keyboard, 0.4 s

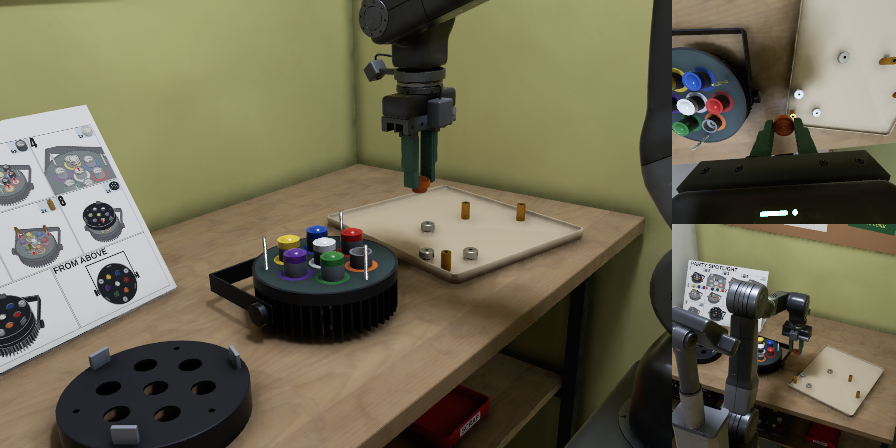R 110 260 904, 0 100 1, 69 -1 72, 28. Base. Camera 414, -1 34 94, 100 4 0

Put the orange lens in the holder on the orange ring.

> a53 s70 e2 x28
